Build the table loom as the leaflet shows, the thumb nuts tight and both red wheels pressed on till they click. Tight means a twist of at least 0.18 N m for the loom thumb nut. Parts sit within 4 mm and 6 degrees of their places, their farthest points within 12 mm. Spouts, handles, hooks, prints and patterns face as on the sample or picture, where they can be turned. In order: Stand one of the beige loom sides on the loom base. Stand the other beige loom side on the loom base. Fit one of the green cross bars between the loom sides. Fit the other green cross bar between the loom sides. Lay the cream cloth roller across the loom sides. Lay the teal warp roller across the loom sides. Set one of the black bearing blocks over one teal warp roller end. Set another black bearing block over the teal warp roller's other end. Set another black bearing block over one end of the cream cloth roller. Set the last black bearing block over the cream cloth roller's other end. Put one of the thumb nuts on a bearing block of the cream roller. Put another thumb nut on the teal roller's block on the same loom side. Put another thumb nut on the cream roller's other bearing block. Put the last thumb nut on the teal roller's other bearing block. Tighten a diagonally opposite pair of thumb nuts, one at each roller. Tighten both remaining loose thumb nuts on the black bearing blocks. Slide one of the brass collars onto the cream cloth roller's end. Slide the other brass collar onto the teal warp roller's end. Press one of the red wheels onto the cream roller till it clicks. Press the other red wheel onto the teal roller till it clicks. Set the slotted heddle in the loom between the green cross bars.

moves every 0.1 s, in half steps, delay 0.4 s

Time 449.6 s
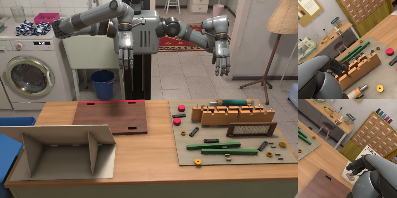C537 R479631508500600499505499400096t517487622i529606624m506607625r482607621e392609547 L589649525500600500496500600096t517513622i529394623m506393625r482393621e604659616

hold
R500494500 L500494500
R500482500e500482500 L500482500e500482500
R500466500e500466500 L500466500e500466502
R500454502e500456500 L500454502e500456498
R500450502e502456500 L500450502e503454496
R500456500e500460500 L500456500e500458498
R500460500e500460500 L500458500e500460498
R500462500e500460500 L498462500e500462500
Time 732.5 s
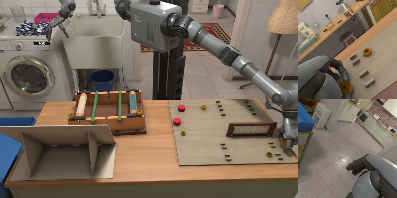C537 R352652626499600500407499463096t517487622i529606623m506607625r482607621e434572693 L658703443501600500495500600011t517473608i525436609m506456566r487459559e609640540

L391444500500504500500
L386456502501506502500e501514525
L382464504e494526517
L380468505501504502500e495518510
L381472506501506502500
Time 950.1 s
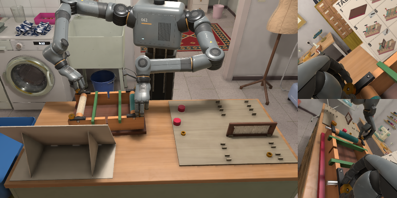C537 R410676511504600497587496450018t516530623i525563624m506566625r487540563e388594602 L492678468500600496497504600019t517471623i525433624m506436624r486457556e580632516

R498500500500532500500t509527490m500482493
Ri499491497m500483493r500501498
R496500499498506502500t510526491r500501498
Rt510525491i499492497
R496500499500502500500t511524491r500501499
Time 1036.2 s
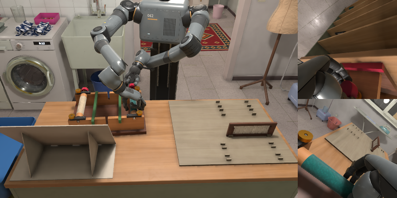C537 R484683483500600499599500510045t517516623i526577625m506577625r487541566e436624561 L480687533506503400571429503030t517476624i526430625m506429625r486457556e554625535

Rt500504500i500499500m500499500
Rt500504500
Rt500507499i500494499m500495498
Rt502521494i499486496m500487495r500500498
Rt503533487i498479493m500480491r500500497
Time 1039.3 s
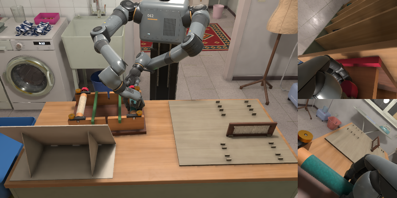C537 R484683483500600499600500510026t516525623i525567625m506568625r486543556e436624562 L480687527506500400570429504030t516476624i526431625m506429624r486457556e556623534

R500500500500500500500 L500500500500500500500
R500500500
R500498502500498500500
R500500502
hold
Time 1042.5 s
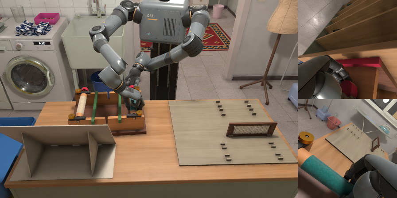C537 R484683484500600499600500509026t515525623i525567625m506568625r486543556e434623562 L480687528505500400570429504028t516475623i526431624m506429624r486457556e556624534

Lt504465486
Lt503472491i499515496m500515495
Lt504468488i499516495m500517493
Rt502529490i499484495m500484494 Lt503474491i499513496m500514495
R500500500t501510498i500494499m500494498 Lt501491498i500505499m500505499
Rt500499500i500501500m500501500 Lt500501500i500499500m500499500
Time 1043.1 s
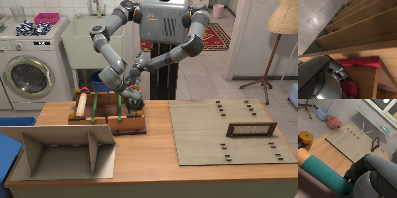C537 R484683484500600499600500509026t515525623i525567625m506568625r486543556e435623562 L480687528505500400570429504029t516475623i525431624m506429624r486457556e556624534

Rt500499500i500501500 Lt500501500i500499500m500499500
Rt500499500i500502500m500502500 Lt500501500i500499500m500498500
Rt500498500i500502500m500502500 Lt500502500i500498500m500498500
Rt500495500i500505500m500505500r500499502 Lt500506500i501495500m500495500r500501502
Rt501490499i501510499m500510499r500499505 Lt500513500i501488500m500490500r500501505
Rt501493500i501508499m500508499r500497506 Lt500510500i501490500m500492500r500503506
Rr500498506 Lt500506500i501494500m500496500r500502506
Ri500501500m500501500r500499505 Li500499500r500501505
Rr500500504 Lr500500504
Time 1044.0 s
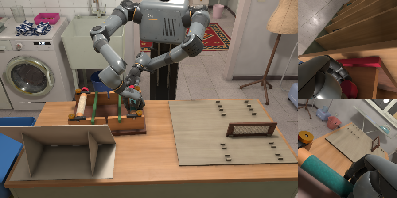C537 R484683483500600499600500510034t516521623i526571625m506572625r486542556e435623562 L480687528506500400570429504036t516479623i526427625m506425625r486458556e556624534

hold
Rr500500502 Lt501499500r500500502
Rt500501500
hold
hold
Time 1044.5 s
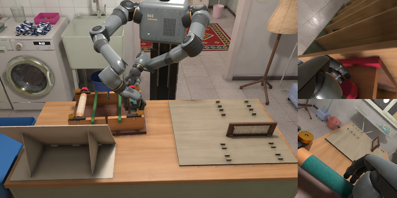C537 R484683484500600499600500510049t516514623i526579624m506579624r487540565e435623562 L480687528506500400570429504054t516489623i527418625m506418625r487460565e556624534

R500470500 L498500522
R496442501500502500500 L496500542
R477430514500516500500 L496498540
R454432528500532500500 L497498524
R436440536500544498500e408466565 L498500512
R425452540500550498500
R422460544500552498500
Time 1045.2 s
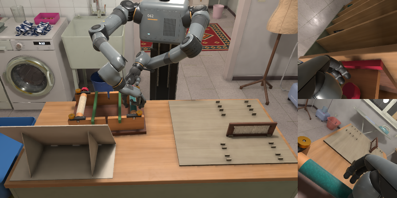C537 R484677483500600499600500509048t516514623i526579624m506579624r487540567e433621562 L480687532506500400570429504053t517488623i527418625m506418625r487460567e554625535

R426462545500554500500
R426468545502554500500
R424470544502552498500
R423472542500552498500e464456593
R424474542500554500500e474450589
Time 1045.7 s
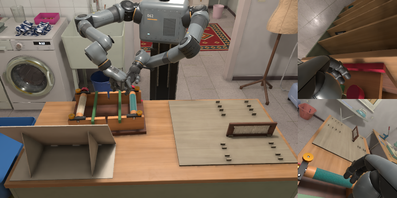C537 R466662493500600498595499468048t516514623i526579624m506579624r487540567e410613581 L479687535506500400570429504053t517488623i527418625m506418625r487460567e553627536

R424478544502554500500
R424478544502554500500
R424480542500554500500
R424482542500554500500
R424484544502554498500
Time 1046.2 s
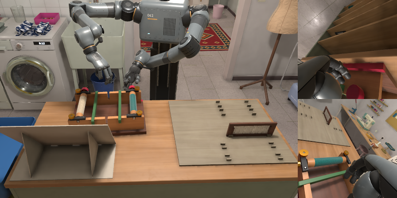C537 R447654504501600498571498429048t516514623i526579624m506579624r487540567e398601607 L479686535506500400570429504053t517488623i527418625m506418625r487460567e553626536

R424486542502554498500
R424490542500552500500
R424492542500552500500
R422494544500554500500
R424500544502554500500
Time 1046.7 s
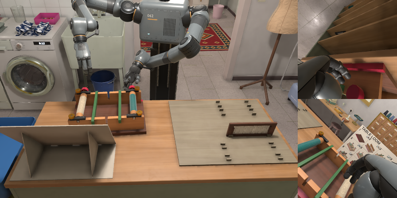C537 R424648517501600499521499402048t516514623i526579624m506579624r487540567e398590629 L479687535506500400570429504053t517488623i527418625m506418625r487460567e553627536

R429508541502550500500
R436516536500546500500
R454524526500532500500
R475530513500518500500
R491520504500508502500
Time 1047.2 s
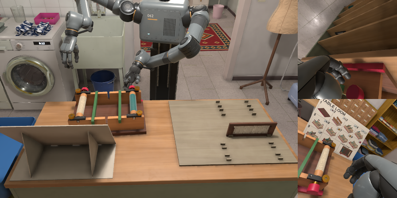C537 R403647529501600499470499405048t516514623i526579624m506579624r487540567e403582643 L479687535506500400570429504053t517488623i527418625m506418625r487460567e553627536

R498506502
hold
hold
R502500500
hold
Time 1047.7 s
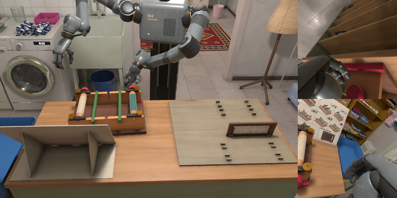C537 R392653535501600498446499416048t516514623i526579624m506579624r487540567e404580645 L479687535506500400570429504053t517488623i527418625m506418625r487460567e553627536

L500482500t500494500i499506500m500506500
L500452500t500489500i499511500m500511500
L504430499t500488500i499512500m500512500e511462488
L507420495500496502500t500497500i500502500m500502499e517456485
L522422480502490511500t501485497i499507498m500507497r500499498e536466485
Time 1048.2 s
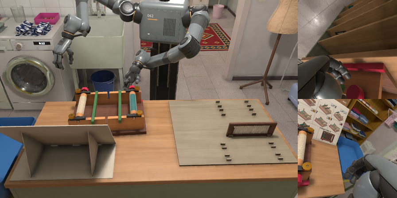C537 R392653535500600498446499416048t516514623i526579624m506579624r487540567e404580645 L479686535506500400570429504053t517488623i527418625m506418625r487460567e553627536

L547434458506480520500t500499500i500503500m500503500r500499500e565476482
L566448442509472528500t500498500e583480484
L581460432512468533500t500493499i500504500m500503500r500501500
L587470429512466535500t500501500i500500501m500500501r500501501
L589478430511464537500t500502501i500499500
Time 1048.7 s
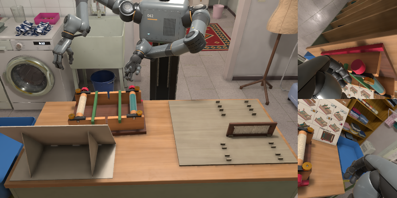C537 R392653535501600498447499416048t516514623i526579624m506579624r487540567e404580645 L483667532511502401574433506026t517473623i526431624m506430623r487460566e558618532

L591484430511464537500
L591488432512464535500e603494524
L592492435512464535500m500500499e598488531
L594494437511464537500e596484539
L596496437513464537500
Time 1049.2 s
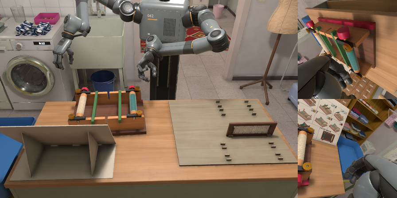C537 R392653535500600498447499415048t516514623i526579624m506579624r487540567e404580645 L507659514538522410587458526025t517473623i525432625m506432625r487460567e586615531

L597498440513466535500
L599500442512466535500
L601502442512466535500
L601504444512466535500e560466557
Re498506500 L602506447511464537500
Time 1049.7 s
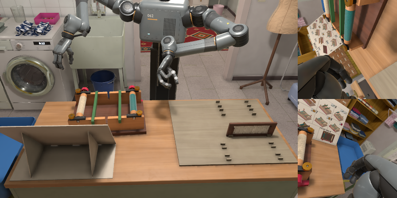C537 R392653535500600498447499415048t516514623i526579624m506579624r487540567e404580645 L533658496553548430584483552027t517475624i525432625m506432624r487460567e613612541

L604508449513464537500
R500500500 L605510451513466535500
L607510452512466535500
L609516454511464537500
L608518456513464537500e514476531
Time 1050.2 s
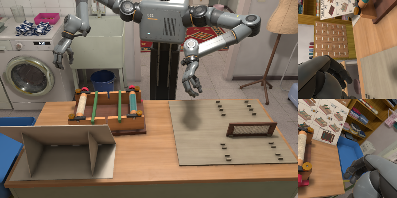C537 R392653535500600498447499416048t516514623i526579624m506579624r487540567e404580645 L562660482552573456564501577027t517475624i525432625m506432624r487460567e632605556

L610520458513466535500
L612522461512466535500
L613528465511466537500
L610534469512466535500
L603540471510468531500
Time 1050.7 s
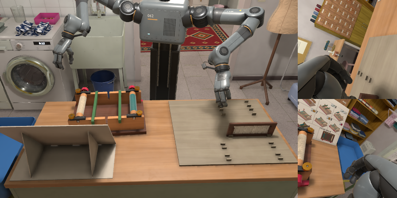C537 R392652535500600498447499415048t516514623i526579624m506579624r487540567e404581645 L591665470533593482533507594027t517475624i525432625m506432624r487460567e639599569

L578542479508476524500
L547538487505486515500
L521526496503494507500
L506510499
hold
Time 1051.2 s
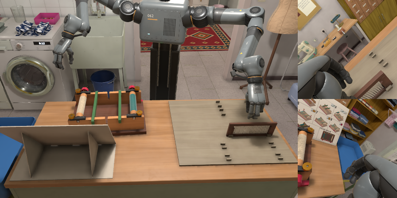C537 R392652535500600498447499415048t516514623i526579624m506579624r487540567e404580645 L620674462505600498500502600027t517475624i525432625m506432624r487460567e640599571

hold
hold
L500518500
L500536500500498498500
L500540500
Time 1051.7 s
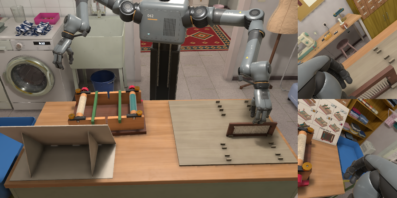C537 R392652535500600498447499416048t516514623i526579624m506579624r487540567e404581645 L624679461500600500496500600027t517475624i525432625m506432624r487460567e639601569

L502534500
L500520500
L500506500
hold
hold
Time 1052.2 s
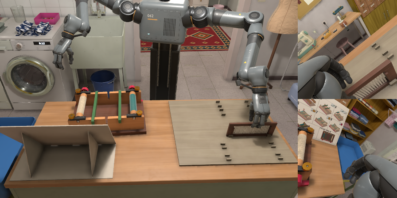C537 R392652535500600498447499415048t516514623i526579624m506579624r487540567e404581645 L624686461501600501495499600027t517475624i525432625m506432624r487460567e639604567

Lt500496500i500502500m500502500
Lt500494500i500505500m500504500
hold
Lt500495500i500505500m500504500
Lt500495500i500505500m500504500
Lt500495500i500505500m500504500
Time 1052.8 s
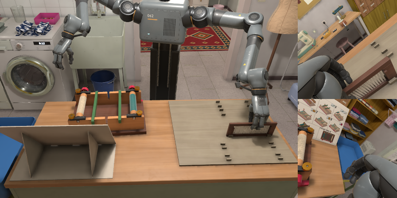C537 R392652535500600498447499415048t516514623i526579624m506579624r487540567e404581645 L624687461501600500495500600024t517473624i525433625m506433624r487460567e639605567

Lt500495500i500505500m500504500
Lt500495500i500505500m500504500
Lt500499500i500501500m500504501
Lt500494498i500503499m500501499
Lt501484494i499507497m500505497r500500498
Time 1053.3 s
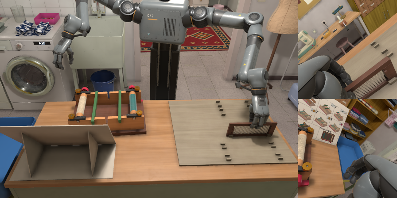C537 R392652535500600498447499415048t516514623i526579624m506579624r487540567e404581645 L624687461501600500495500600010t517466624i525440625m506439624r487460567e639605567

Lt503475490i499512496m500509495r500500497
Lt503474488i499514494m500511494
Lt504475489m500512494r500500497
Li499515494r500500497
Lr500500497
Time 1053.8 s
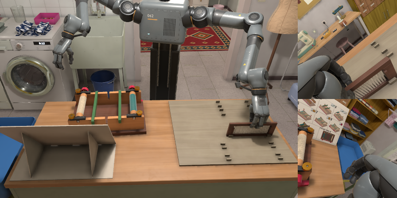C537 R392652535500600498447499415048t516514623i526579624m506579624r487540567e404581645 L624687461501600500495500600006t517463624i525441625m506441624r487460566e639605567

Li499514495r500500497
L500496502
L500476502r500500497
L496452501500502500500
L475434505500506500500e502466511
L449428510500512500500i499515494m500511495r500499499
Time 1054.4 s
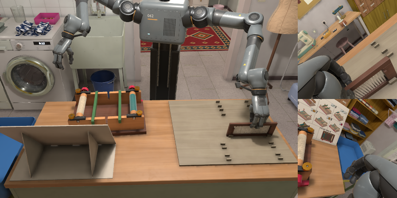C537 R392652535500600498447499415048t516514623i526579624m506579624r487540567e404581645 L624688461501600500495500600005t517463623i525442625m506441624r487460561e639605567

L424434514500520500500
L403444518500524500500
L393454518500526500500r500499499
L388460519500528500500
L386466518500530502500
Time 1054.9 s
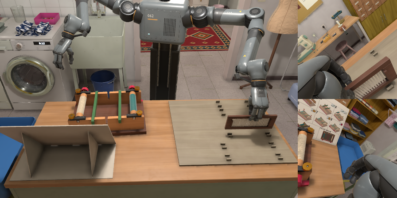C537 R392652535500600498447499415048t516514623i526579624m506579624r487540567e404581645 L618675462501600500500500600005t517462623i525442625m506441624r487460558e639599570

L386470520500530502500r500499499
L386476520502528500500e483502470
L384478520502528500500e477500463
L384480520500530500500
L384482520500530500500
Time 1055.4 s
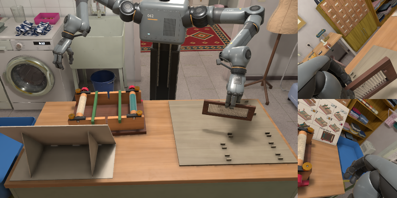C537 R392652535500600498447499415048t516514623i526579624m506579624r487540567e404581645 L589662467500600499525501597005t517462623i525442625m506441624r487458557e638597568

L384482520500528502500
L384486520500528502500
L384488520500530500500
L384488520500530500500
L382490522500530502500e439508449
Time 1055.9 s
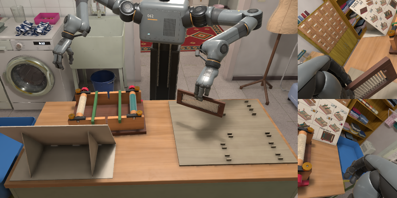C537 R392653535500600498447499415048t516514623i526579624m506579624r487540567e404581645 L557657472501600500551500586005t517462623i525442625m506441624r486458556e632598558

L384492522500528502500e434502452
L384494522498528502500
L384496520498530500500
L384498520500530500500
L382498522500530502500
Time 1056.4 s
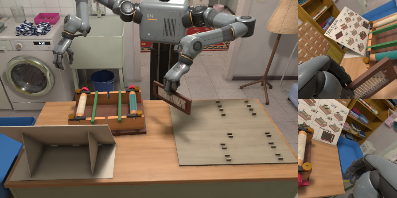C537 R392652535500600498447499416048t516514623i526579624m506579624r487540567e404581645 L524654478500600500573500568005t517462623i525442625m506441624r486458556e618602544

L382500522500530502500e403508473
L384502520500528502500e400504480
L384508522498528502500e394508487
L386514520498528502500e391510495
L395520518500526502500
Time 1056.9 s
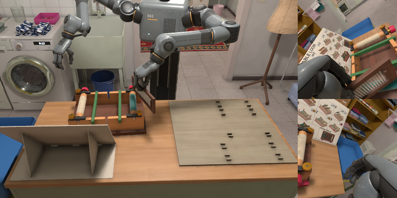C537 R392653535500600498447499416048t516514623i526579624m506579624r487540567e404581645 L492653483500600500589501545005t517462623i525442625m506441624r486458556e595605532

L407526516500524502500
L437528512498516502500
L466528506498508500500
L490516500
L500504500
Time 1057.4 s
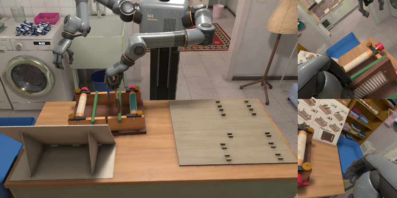C537 R392653535500600498447499416048t516514623i526579624m506579624r487540567e404581645 L460656489499600500598501519005t517462623i525442625m506441624r486458556e565608530

L502500498500500502500
Lt505476490
hold
hold
L502502500502500502500
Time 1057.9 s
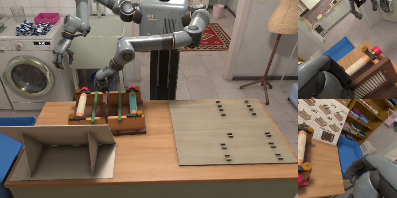C537 R392653535500600498447499416048t516514623i526579624m506579624r487540567e404581645 L450662490499600499599501511005t517462623i525442625m506441624r486458556e554611533

L504506499504500503500
L504508499506500503500
L502508498506502503500
L502508500
L500506502
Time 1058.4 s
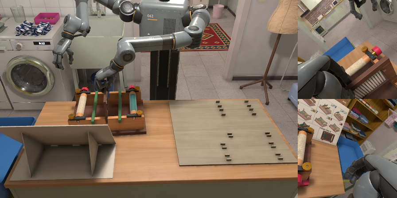C537 R392653535500600498447499415048t516514623i526579624m506579624r487540567e404581645 L450662490498600500599502511005t517463623i525442625m506442624r486458556e554612533

L500506500502500500500
L500508500
L500510500502500500500
L502512500
L500500500500500500500
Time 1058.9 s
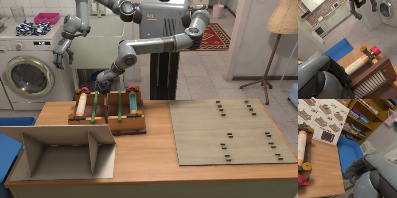C537 R392653535500600498447499415048t516514623i526579624m506579624r487540567e404581645 L451664490496600503599504510005t517463623i525442625m506442624r486458556e554614533

hold
hold
L502500500
hold
hold
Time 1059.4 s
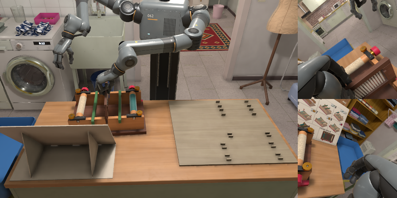C537 R392652535500600498447499416048t516514623i526579624m506579624r487540567e404581645 L451665490495600504599504510005t517463623i525442625m506442624r486458556e554615533

hold
L500500500502502500500
L502500500502506500500t503476490i499516493
L502504500
L502508500
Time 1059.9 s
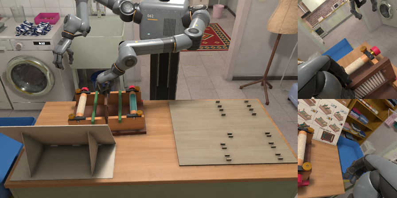C537 R392652535500600498447499415048t516514623i526579624m506579624r487540567e404581645 L451665490495600504599504510005t518463623i525442625m506442624r486458556e554615533

L502510500
L502514500
L500500500
hold
hold
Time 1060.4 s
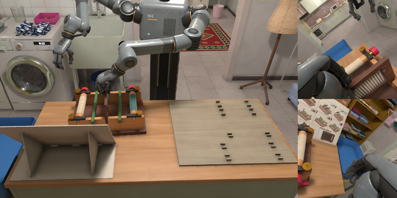C537 R392652535500600498447499415048t516514623i526579624m506579624r487540567e404581645 L451665490495600505600504507004t517463623i525442625m506442624r486458556e554615533

hold
hold
hold
L500498500500502498500
L498498500
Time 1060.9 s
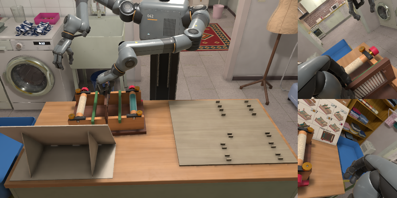C537 R392653535500600498447499415048t516514623i526579624m506579624r487540567e404581645 L451666490496600505600504507005t517463623i525442625m506442624r486458556e554615533

L496498499498502498500
hold
L500502500
L502504500498500500500
L502506500
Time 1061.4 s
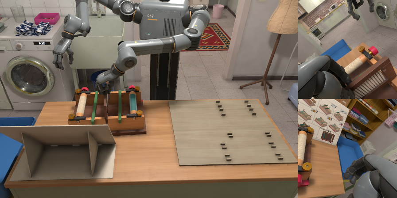C537 R392653535500600498447499415048t516514623i526579624m506579624r487540567e404581645 L451665490496600505600503506005t517463623i524442625m506442624r486458556e553615533

L500506500498500500500
hold
L500500502498500502500
hold
L502500500
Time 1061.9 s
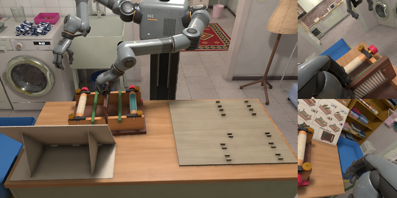C537 R392652535500600498447499415048t516514623i526579624m506579624r487540567e404581645 L451666490497600504600502506005t517463623i524442625m506442624r486458556e552615534

hold
hold
hold
hold
L500500500502500498500
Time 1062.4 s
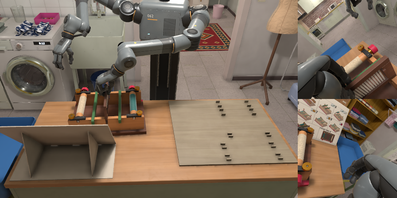C537 R392652535500600498447499415048t516514623i526579624m506579624r487540567e404581645 L451667490497600502600503506005t517463623i524442625m506442624r486458556e553615533

L500500502505500497500
L498502502
L500504500502500498500
L502508500
L502508500
L500508498
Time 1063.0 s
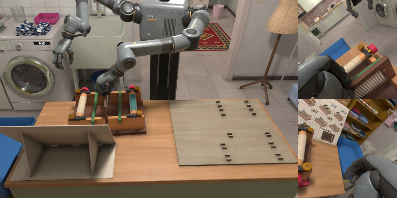C537 R392652535500600498447499415048t516514623i526579624m506579624r487540567e404581645 L451667490498600504600502506005t517463623i524442625m506442624r486458556e551615534

L501506496
L501504496
L501504496
L500504498
L502504500498500502500
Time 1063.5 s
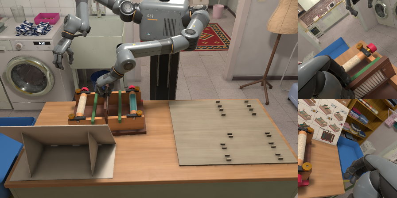C537 R392652535500600498447499415048t516514623i526579624m506579624r487540567e404581645 L451669490499600505600501506005t517463623i524442625m506442624r486458556e550616534

L502506502494500501500
L501508504494500499500
L499508504496500499500
L499510504496500499500
L500510502
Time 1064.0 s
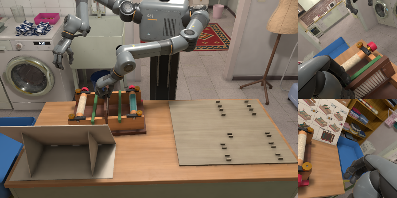C537 R392653535500600498447499415048t516514623i526579624m506579624r487540567e404581645 L451671489498600505600502506005t517463623i524442625m506442624r486458556e550617535

L502508502
L502508502
L500508500
L500506500
L500506500
